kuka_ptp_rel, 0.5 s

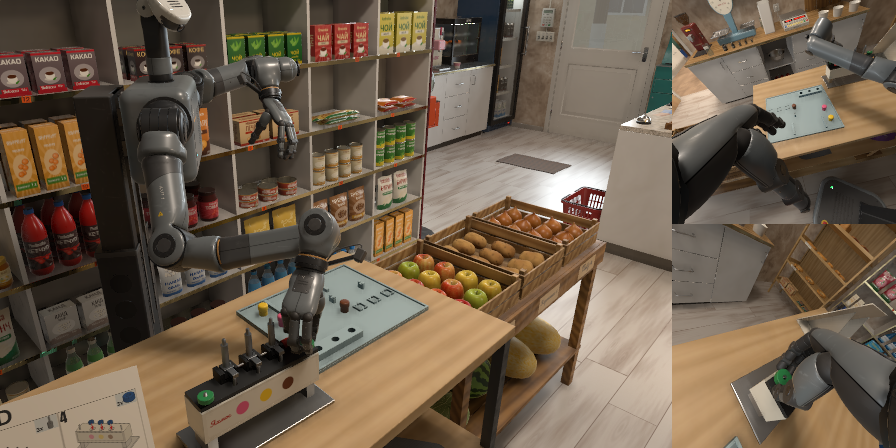R joints -2 37 20 93 -2 -109 94, 355 -654 996, 0 0 -100, -50 -87 0, 20, tips 15 29 123, 25 66 124, 6 66 124, -13 41 58. L joints 79 64 -59 127 -81 64 -136, 321 -35 1219, -37 -11 -92, -69 69 19, 96, tips 17 13 122, 29 -106 123, 6 -107 125, -18 -107 121. Torso joints 781. Base. Camera 262 -1512 1616, 16 90 -40, 99 -17 0

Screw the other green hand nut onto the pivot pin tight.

R: PTP_REL {A1 -20.36, A2 3.72, A3 5.39, A4 14.52, A5 17.93, A6 31.40, A7 -37.26}
R: GRIP(15.9)
R: SET_thumb({thumb_x 1.0, thumb_y 3.5, thumb_z -0.8})
R: SET_index({index_x -0.3, index_y -0.2, index_z 0.2})
R: SET_middle({middle_x 0.0, middle_y -0.2, middle_z -0.2})
R: SET_ring({ring_x 0.0, ring_y -0.4, ring_z 7.6})
L: PTP_REL {A1 0.02, A2 -0.28, A3 -0.14, A4 -0.48, A5 0.01, A6 0.07, A7 -0.25}
